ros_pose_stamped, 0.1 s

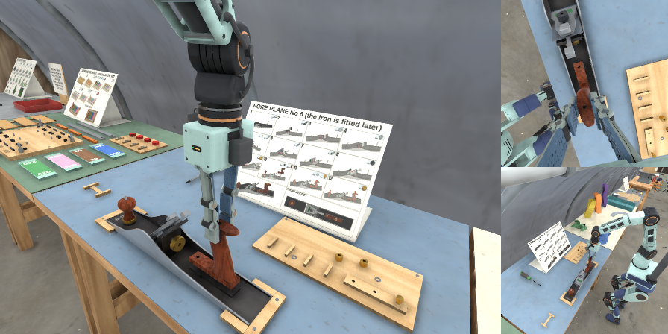R 423 211 139, -2 0 -100, 100 0 -2, 23. Base. Camera 136 -51 423, 75 53 -41, 59 -81 4
pose: {position: {x: 0.4229, y: 0.2110, z: 0.1394}, orientation: {x: -0.709, y: -0.705, z: 0.008, w: 0.006}}
gripper: {position: 0.0234}
base: {forward: 0.0000, left: 0.0000, turn_left: 0.000}

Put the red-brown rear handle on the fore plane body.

pose: {position: {x: 0.4240, y: 0.2107, z: 0.1316}, orientation: {x: -0.711, y: -0.703, z: 0.008, w: 0.003}}
gripper: {position: 0.0000}
base: {forward: 0.0001, left: 0.0001, turn_left: 0.000}
